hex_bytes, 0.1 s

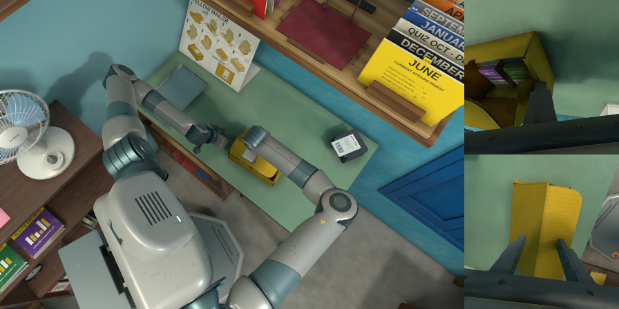R 109 1182 443, 11 98 17, -56 20 -81, 64. L 18 1276 547, 59 77 25, -66 28 70, 0. Base. Camera 1369, 0 94 35, 100 0 0

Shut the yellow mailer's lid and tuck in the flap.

8008047FC80080080080E824808822800800800FFB800800800
